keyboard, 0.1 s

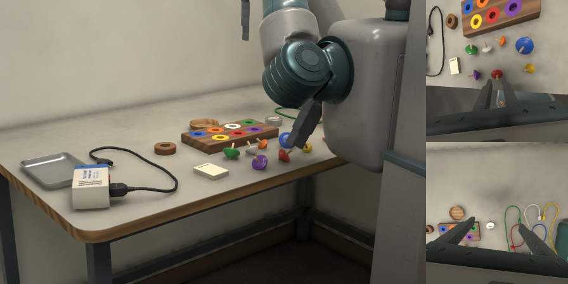R 167 255 1812, 0 100 0, 89 0 46, 128. L 218 463 1366, -42 91 -7, 67 36 65, 28. Camera 519, 0 32 95, 100 -1 0

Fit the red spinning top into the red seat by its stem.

L> a1 f3
